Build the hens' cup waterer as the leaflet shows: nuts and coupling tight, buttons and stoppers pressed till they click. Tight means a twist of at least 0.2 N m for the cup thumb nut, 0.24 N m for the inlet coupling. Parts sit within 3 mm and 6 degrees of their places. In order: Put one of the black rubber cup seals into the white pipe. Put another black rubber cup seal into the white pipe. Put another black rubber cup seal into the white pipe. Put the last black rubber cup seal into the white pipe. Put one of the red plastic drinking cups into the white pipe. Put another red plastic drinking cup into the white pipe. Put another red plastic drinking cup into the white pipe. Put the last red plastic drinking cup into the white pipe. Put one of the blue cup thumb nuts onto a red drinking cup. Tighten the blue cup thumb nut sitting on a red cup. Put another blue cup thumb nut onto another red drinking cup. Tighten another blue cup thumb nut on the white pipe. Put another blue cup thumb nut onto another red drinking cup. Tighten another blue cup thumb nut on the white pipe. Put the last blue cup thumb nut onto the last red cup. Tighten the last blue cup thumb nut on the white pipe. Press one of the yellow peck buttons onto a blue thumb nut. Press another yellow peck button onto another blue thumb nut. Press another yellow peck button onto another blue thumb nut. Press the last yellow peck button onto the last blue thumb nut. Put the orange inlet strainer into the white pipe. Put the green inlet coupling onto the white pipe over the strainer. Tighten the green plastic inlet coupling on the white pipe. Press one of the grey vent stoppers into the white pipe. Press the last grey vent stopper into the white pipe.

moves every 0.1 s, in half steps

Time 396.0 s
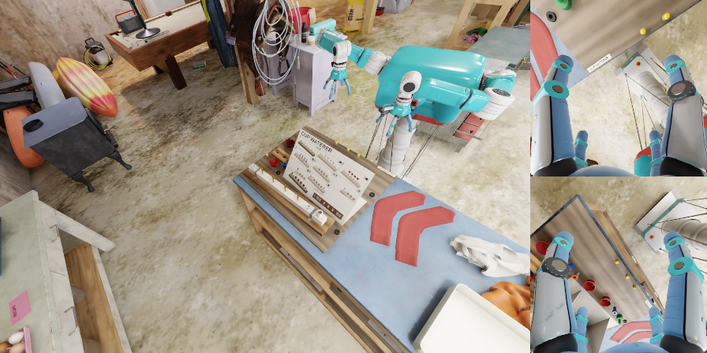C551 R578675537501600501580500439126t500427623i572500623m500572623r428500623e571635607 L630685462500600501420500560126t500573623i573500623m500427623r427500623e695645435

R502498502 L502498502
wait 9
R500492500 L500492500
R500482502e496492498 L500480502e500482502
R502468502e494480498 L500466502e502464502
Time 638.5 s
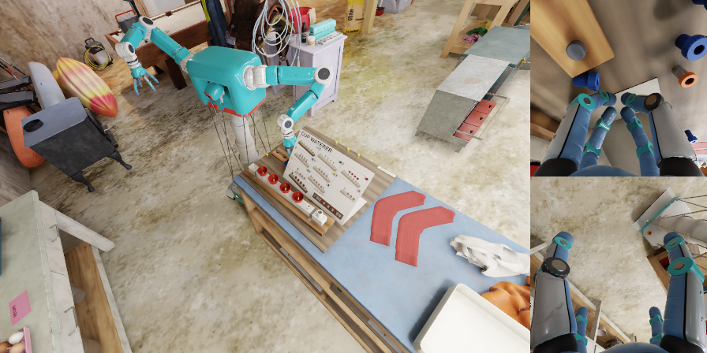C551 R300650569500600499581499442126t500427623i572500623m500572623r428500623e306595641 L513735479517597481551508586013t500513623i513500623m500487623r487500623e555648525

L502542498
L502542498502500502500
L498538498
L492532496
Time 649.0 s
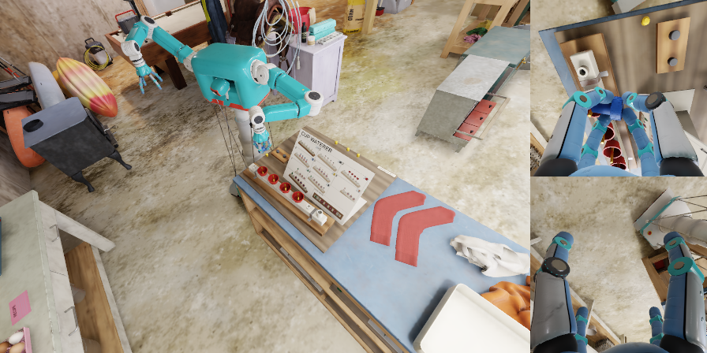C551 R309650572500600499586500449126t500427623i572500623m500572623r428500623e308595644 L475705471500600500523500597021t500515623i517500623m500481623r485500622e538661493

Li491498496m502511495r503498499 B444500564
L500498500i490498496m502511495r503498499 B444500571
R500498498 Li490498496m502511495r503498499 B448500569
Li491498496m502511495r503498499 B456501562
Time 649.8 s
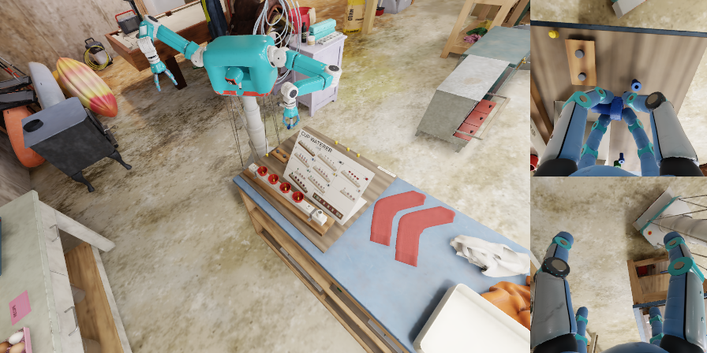C551 R329650572500600499595500469126t500427623i572500623m500572623r428500623e312595644 L513705510500600500501500600021t500515623i517500623m500481623r485500623e571661550

R496500502 L496498498i491498496m502511495r503498499
Li491498496m502511495r503498499
Li491498496m502511496r503498499
Li490498496m502511496r503498499
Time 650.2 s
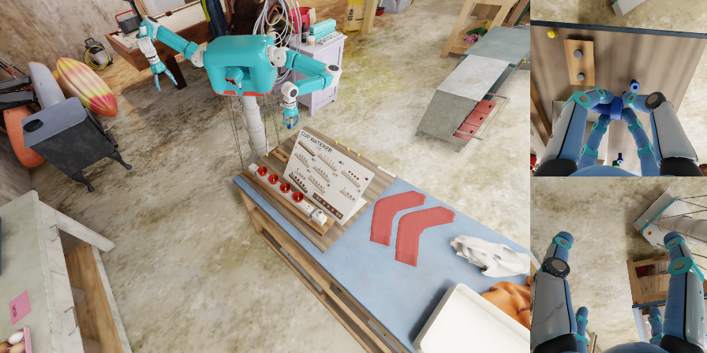C551 R329650573500600499595500470126t500427623i572500623m500572623r428500623e312595644 L513705511500600500500500600021t500515623i517500623m500481623r485500623e571661551

Lt501495498i490498496m502511496r503498499
Lt501495498i490498496m502511495r503498499
Lt501495498i490497496m502511495r503498499
Li491497496m502511495r503498499 B500500500
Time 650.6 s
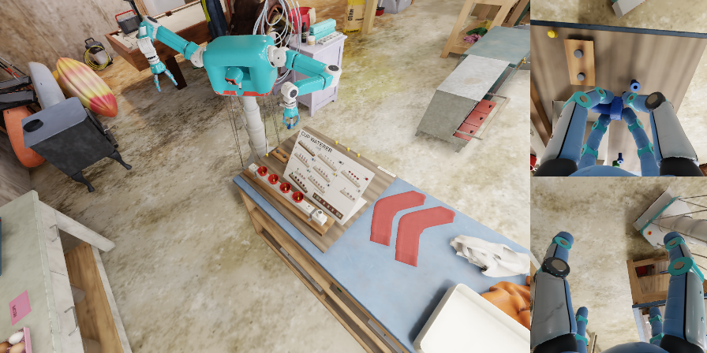C551 R329650573500600499595499470126t500427623i572500623m500572623r428500623e312595644 L513705511500600500500500600021t500515623i517500623m500481623r485500623e572661551

L506496506500490506500i491497496m502511495r503498499
L515492513501474514500i491497496m502511495r503498498
L527492523505458524500i491497496m502511495r503498498
L535492531509442532500i491497496m502511495r503498498e541488584
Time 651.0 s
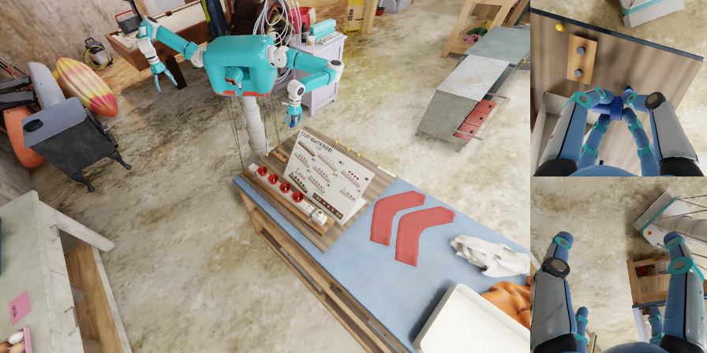C551 R329650572500600500595499470126t500427623i572500623m500572623r428500623e312595643 L517704514487599501476496597021t500515623i517500623m500481623r485500623e576658559

L542496536513432535500i491497496m502511495r503498499e538508603
L546508540520428539500i491497496m502511495r503498499e527534611
L548522538528428541500i491497496m502511495r503498499e512552608
L543536534532430539500i491497496m502511495r503498499
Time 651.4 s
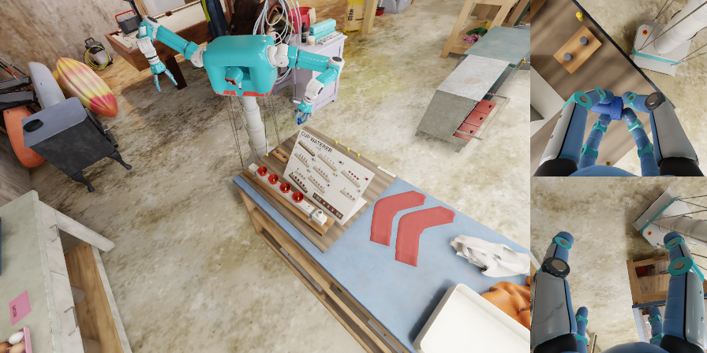C551 R329650573500600499595500470126t500427623i572500623m500572623r428500623e312595643 L526707522458591502434468568021t500515623i517500623m500481623r485500623e582664582

L533548527538432539500i491497496m502511495r503498499
L523558519544436538500i491497496m502511496r503498499
L519562513548440538500i491497496m502511496r503498499
L514566509552444538500i491497496m502511496r503498499
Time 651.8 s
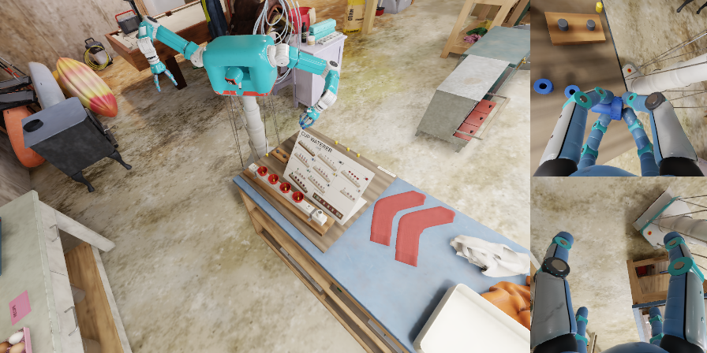C551 R329650573500600499595499470126t500427623i572500623m500572623r428500623e312595643 L530720526432573503428433515021t500515623i517500623m500481624r485500623e579676595

L512566510556448538500i490497496m502511495r503498499
L512564510560452538500i490497496m502511495r503498499
L510562508564456537500t501495498i490497496m502511495r503498499
L508556506568462537500t501495498i491497496m502511495r503498499
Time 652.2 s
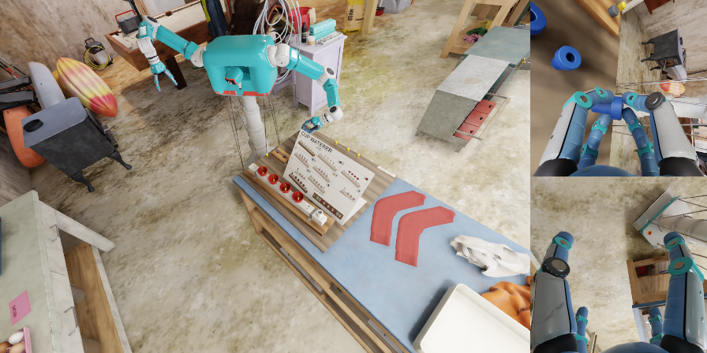C551 R329650573500600499595499470126t500427623i572500623m500572623r428500623e312595643 L532734528413549504455422457021t500515623i517500623m500481624r485500623e574686595

L508546506561470534500i491497496m502511495r503498499
L506534504549478526500i491497496m502511495r503498499
L504520504533488517500i491497496m502511495r503498499
Li491497495m502511495r503498498
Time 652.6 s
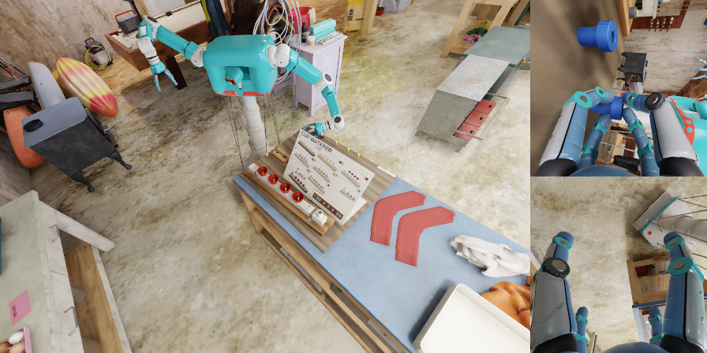C551 R329650573500600499595499470126t500427623i572500623m500572623r428500623e312595644 L533741529405532504475435428021t500515624i517500623m500481623r485500623e569692590

L500500502502500500500i491497495m502511495r503498498
Li491497496m502511495r503498498
Li491497496m502511495r503498498
L500498500500500500500i491497496m502511495r503498499
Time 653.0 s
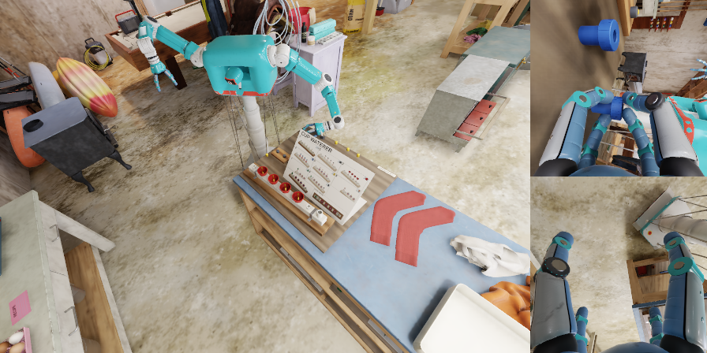C551 R329650573500600499595499470126t500427623i572500623m500572623r428500623e312595643 L533741529405532504475435428021t500515623i517500623m500481623r485500622e569692590

L500502500i490497496m503511495r503498499
L500504500t501495497i491497496m503511495r503498499
L500504500t501495497i491497496m502511495r503498499
L500504500i491497496m502511495r503498498
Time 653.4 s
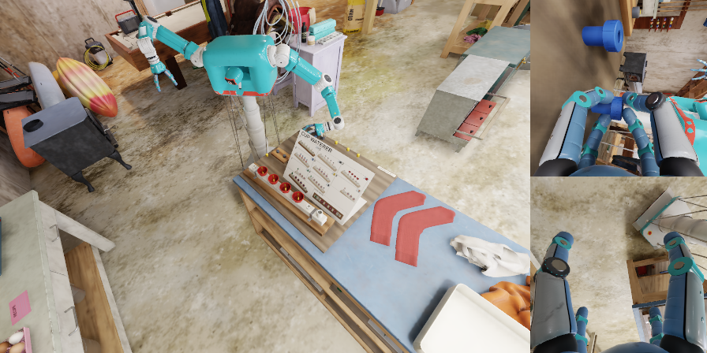C551 R329650573500600499595499470126t500427623i572500623m500572623r428500623e312595643 L533742529405532504475435428021t500515623i517500623m500481623r485500623e569693590

L500504500t501495498i490497496m503511495r503498499
L500504500i491497496m502511495r503498499
L500506500i491497496m502511495r503498499
L500506500t501495498i491497496m502511495r503498499
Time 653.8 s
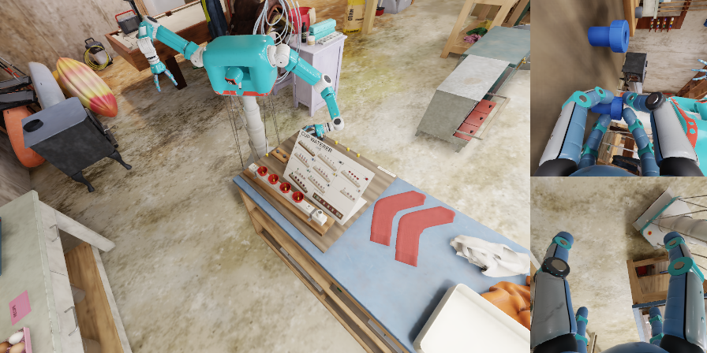C551 R329650573500600499595499470126t500427623i572500623m500572623r428500623e312595643 L533743529405532504475435428021t500515623i517500623m500481623r485500623e568693589

L500504500t501495498i491497496m502511495r503498499
L500504502i491497496m502511495r503498498
L500498500i491497496m502511495r503498498
Li491497496m502511495r503498498
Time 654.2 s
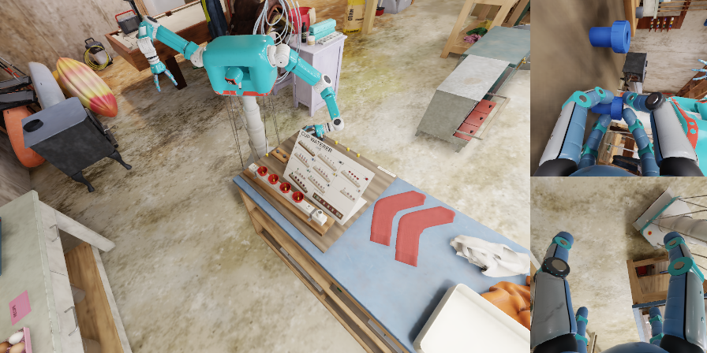C551 R329650573500600499595499470126t500427623i572500623m500572623r428500623e312595643 L533744529405532504475435428021t500515623i517500623m500481623r485500622e568694589

Li491497496m502511495r503498499
L500498502i491497496m502511495r503498499
Li491497496m502511495r503498499
Li491497496m503511495r503498499
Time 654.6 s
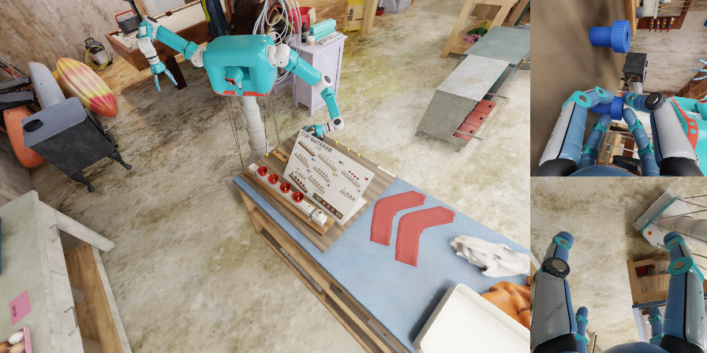C551 R329650573500600499595499470126t500427623i572500623m500572623r428500623e312595643 L533744529405532504475435428021t500515623i517500623m500481623r485500622e568693589

Lt500497498i494498498m502508497r502498499
Lt500499500i498499500m501502500r501500500
Lt500501500i501500500m500499500r499500500
Lt500502500i502500500m500498500r497500500
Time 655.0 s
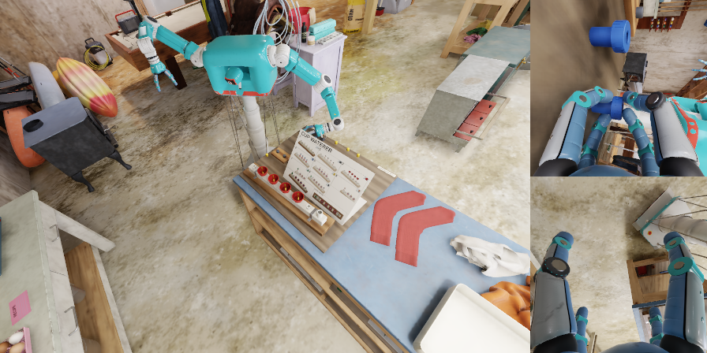C551 R329650573500600499595499470126t500427623i572500623m500572623r428500623e312595643 L533744529405532504475435428023t500516624i519500624m500480624r485500623e568693589

Lt500503500i503500500m500497500r496500500
Lt500505500i504500500m500496500r495500500
Lt500506499i506500499m500495499r495500500
Li504500499m500497499
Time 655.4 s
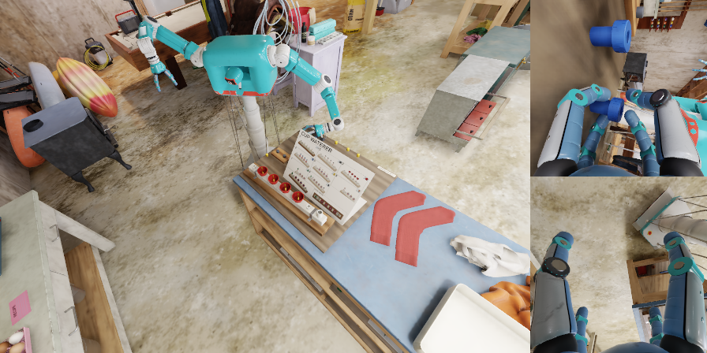C551 R329650573500600499595499470126t500427623i572500623m500572623r428500623e312595643 L533744529405532504475435428033t500522623i523500623m500476623r480500623e568693589

Lt500502500i501500500m500501500
Lr498500500
L504498500
L516498499i499500500m500501500
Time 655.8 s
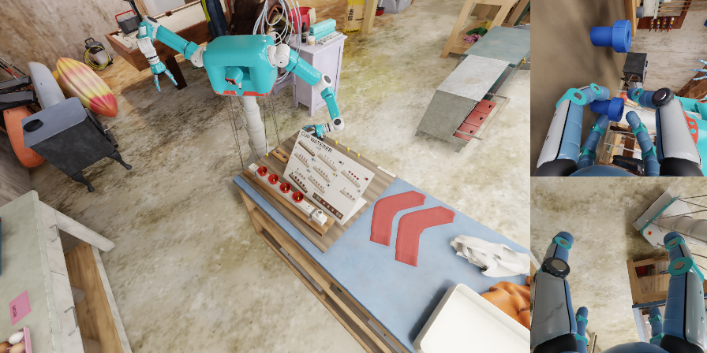C551 R329650573500600499595499470126t500427623i572500623m500572623r428500623e312595643 L534744529405532504475435428033t500523623i523500623m500477623r478500623e568693589

L528496499
L532496499
L534498499
L532498501
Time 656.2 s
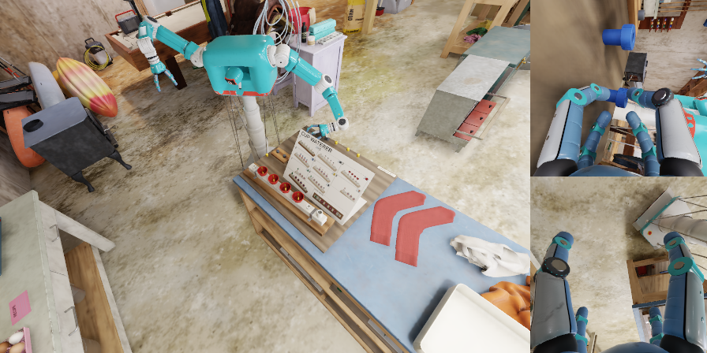C551 R329650573500600499595499470126t500427623i572500623m500572623r428500623e312595643 L540744529405532504475435428032t500523623i523500623m500477623r477500623e569692586

L528498499
L516498499
hold
hold
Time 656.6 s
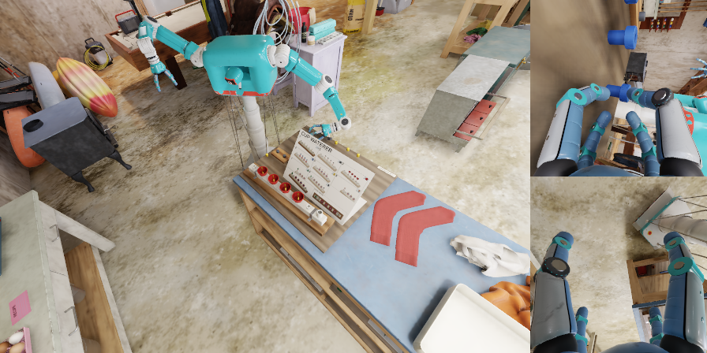C551 R329650573500600499595499470126t500427623i572500623m500572623r428500623e312595643 L544744529405532504475435428032t500523623i523500623m500477623r477500623e569691584

L500488502510496492500t500503500i503500500m500497500r497500501
L500478502521490479500
L498470502535482467500
L496462502544476456500i501500500
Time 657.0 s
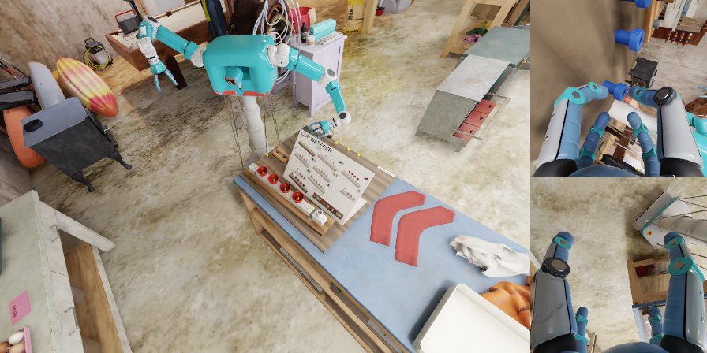C551 R329650573500600499595500470126t500427623i572500623m500572623r428500623e312595643 L544739529413549503472456414038t500526624i526500623m500475623r475500623e574685589

L494456502546470452500r499500500
L492456500544464452500
L490460500540458452500e532406507
L486466503538456452500
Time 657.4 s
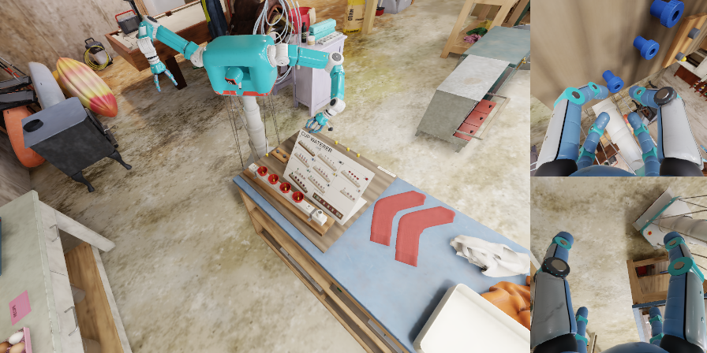C551 R329650573500600499595500470126t500427623i572500623m500572623r428500623e312595643 L543732529436577502490494401038t500526623i526500623m500474623r474500623e583664594

L482476503534452455500
L480486503528450455500
L478496503522450457500
L476502503520452457500
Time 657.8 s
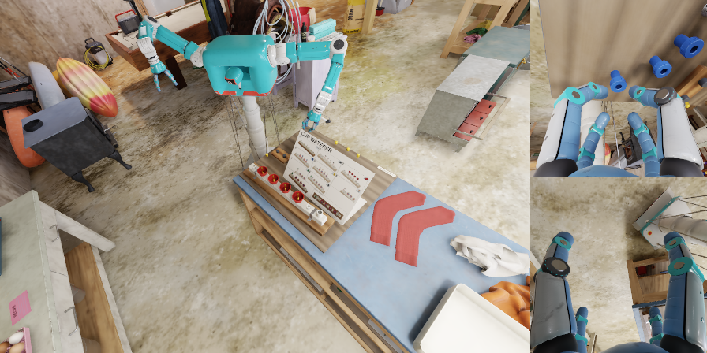C551 R329650573500600499595500470126t500427623i572500623m500572623r428500623e312595643 L539730529466594501527510404038t500526623i526500623m500474623r474500623e585643585

L476508503516450459500e483450427
L480512503510448460500e488506450
L484514503507454464500
L488512500503462470500
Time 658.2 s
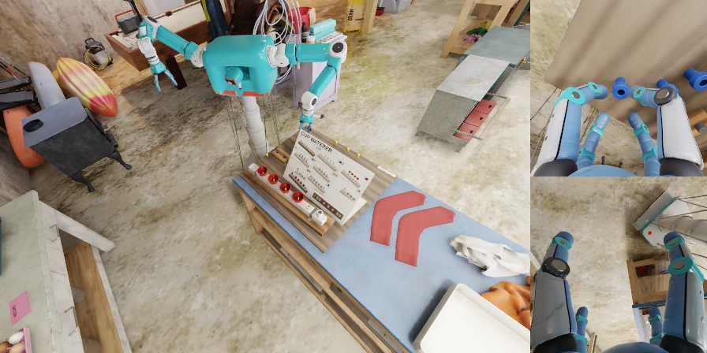C551 R329650573500600499595499470126t500427623i572500623m500572623r428500623e312595644 L535733530491600501557506418038t500526623i526500623m500474623r474500623e583641573

L492510498499474480500
hold
L500500500500498498500
L502498502
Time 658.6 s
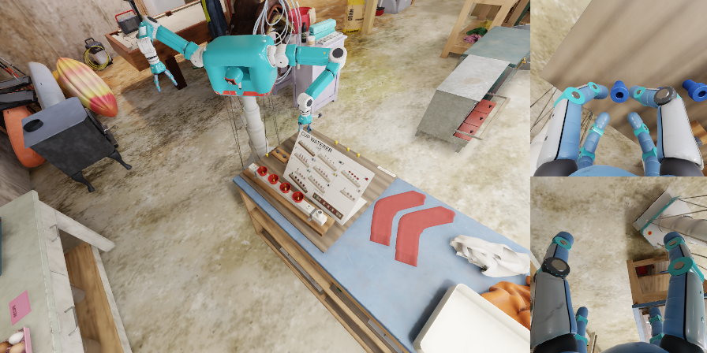C551 R329650573500600499595499470126t500427623i572500623m500572623r428500623e312595643 L534734529500600500566500425038t500526623i526500623m500474623r474500623e583648572

hold
hold
L498514500
L498530500
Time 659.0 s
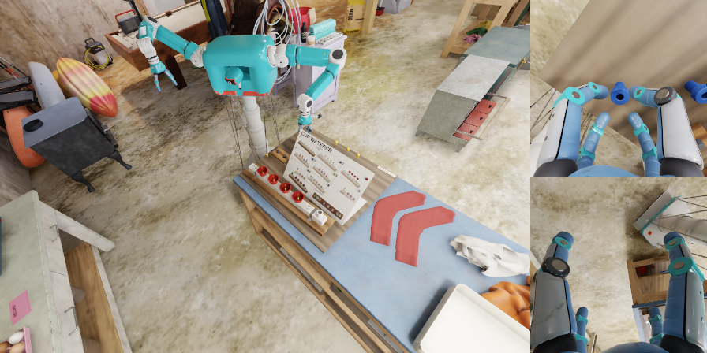C551 R329650573500600499595499470126t500427623i572500623m500572623r428500623e312595643 L534737529500600500566500425038t500526623i526500623m500474623r474500623e582650572

L498536498
L498532500
L500518500
hold
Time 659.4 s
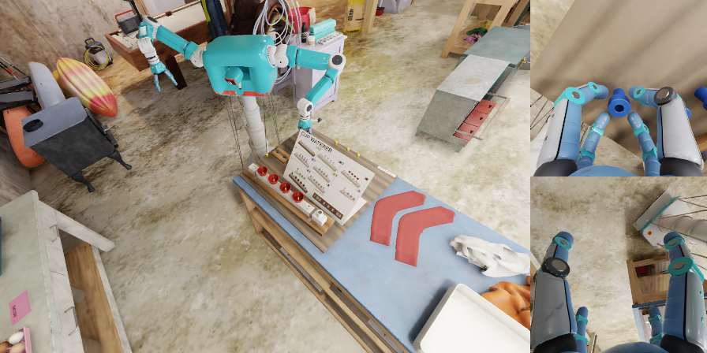C551 R329650573500600499595499470126t500427623i572500623m500572623r428500623e312595643 L534743529500600500566500425038t500526623i526500623m500474623r474500623e582657573

hold
L500498502
hold
hold
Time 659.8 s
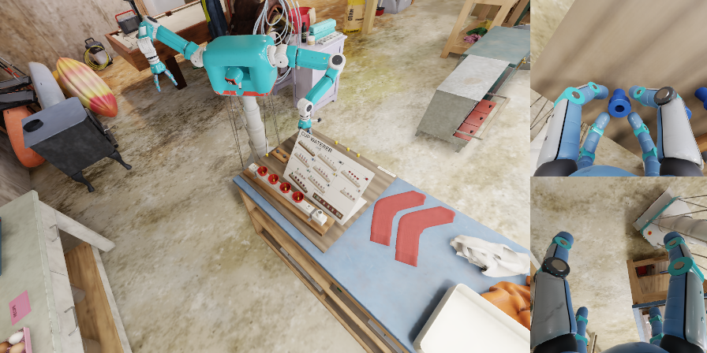C551 R329650573500600499595499470126t500427623i572500623m500572623r428500623e312595643 L534743529500600500566500425038t500526623i526500623m500474623r474500623e582657573

Lt500491500i492500500m500509500r509500500
Lt500497499i497500499m500503499r503500499
Lt500494498i492500497m500509497r509500497
Lt500494500i495500500m500506500r506500500
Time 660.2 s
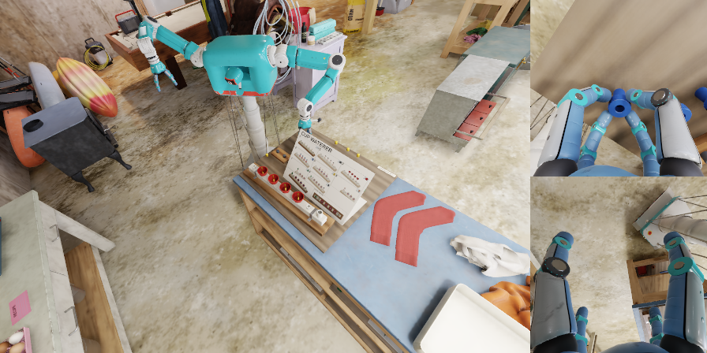C551 R329650573500600499595499470126t500427623i572500623m500572623r428500623e312595643 L534743529500600500566500425026t500520622i520500622m500481622r480500622e582657573

Lt500496501i497500501m500504501r504500501
Lt500499501m500502501r503500501
Lt500503500i496500501m500498500r498500500
Lt500495498i496500498m500505498r505500498
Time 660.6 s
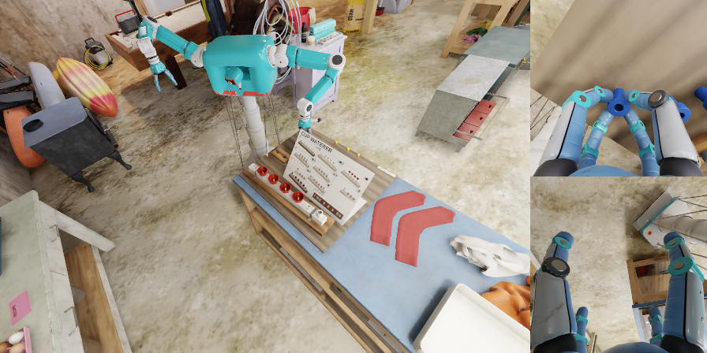C551 R329650573500600499595499470126t500427623i572500623m500572623r428500623e312595643 L534742529500600500566500425025t500519624i518500624m500482623r481500624e582657573

Lt500491497i492500496m500509496r510500496
Lt500492497i494500496r509500496
Lt500495498i495500497m500507497r507500497
Li495500498
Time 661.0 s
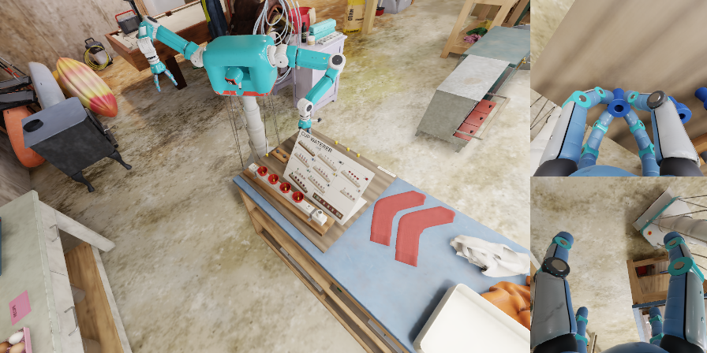C551 R329650573500600499595499470126t500427623i572500623m500572623r428500623e312595643 L534743529500600500566500425021t500517623i517500622m500483623r483500623e582657573

L500486500
L498464500500498500500
L492442492500490500500
L481426481500478500500
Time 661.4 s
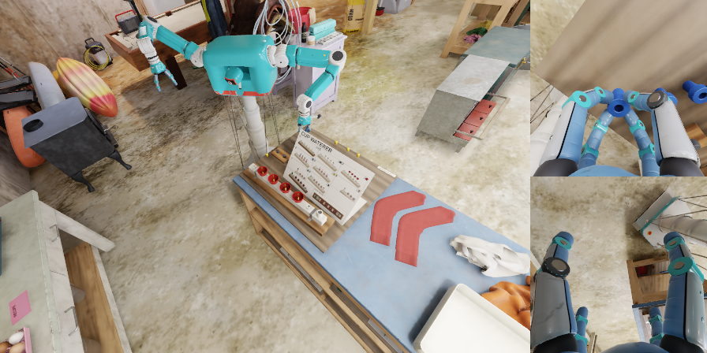C551 R329650573500600499595499470126t500427623i572500623m500572623r428500623e312595643 L533734528500600500570500429021t500517623i517500623m500483623r483500623e582652572

L471418469500466500500
L464416461500456500500
L460418460500450500500t500494498r507500497
L456420462500450502500
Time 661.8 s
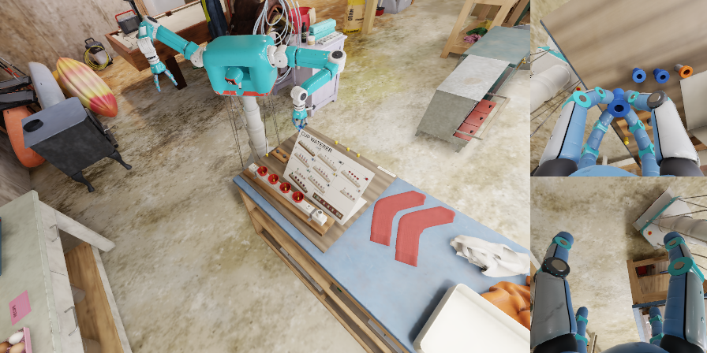C551 R329650573500600499595500470126t500427623i572500623m500572623r428500623e312595644 L524716519501600499590499456021t500517624i517500623m500483623r483500623e580649565

L454424464502450502500m501507497
L452426464502450500500m501507497
L459436470500456500500
L467452477500468500500
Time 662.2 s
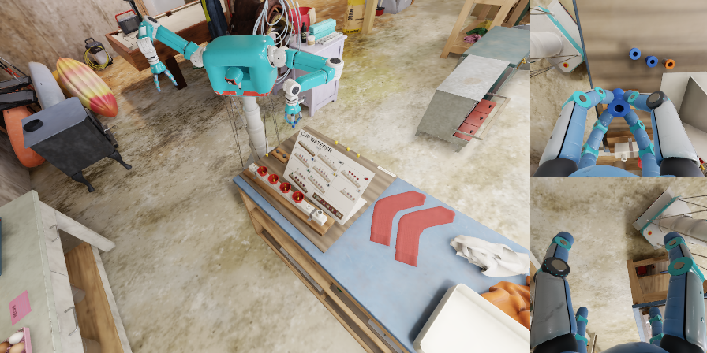C551 R329650572500600499595499470126t500427623i572500623m500572623r428500623e312595644 L515701512500600500599500489021t500517624i517500623m500483623r483500623e575653554

L480472489500482500500
L490488496500492500500
L498496500
hold
